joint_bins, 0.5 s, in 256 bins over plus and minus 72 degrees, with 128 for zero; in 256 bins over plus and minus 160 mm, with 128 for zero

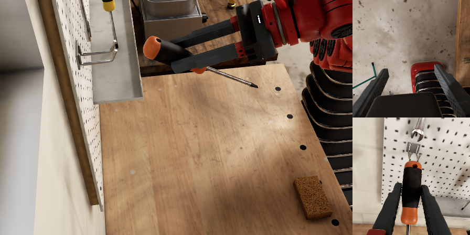R joints 75 31 -28 16 -70 -35 -161, 428 -727 1448, -13 -92 -37, -99 8 14, 33. L joints 49 34 -31 6 13 -40 19, 655 168 1148, 0 0 -100, 0 -100 0, 80. Torso joints 772. Camera 956 -811 1895, -67 10 -74, 15 99 0

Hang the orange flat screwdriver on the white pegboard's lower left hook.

123 132 138 125 147 129 133 73 128 128 128 128 128 128 128 255 128
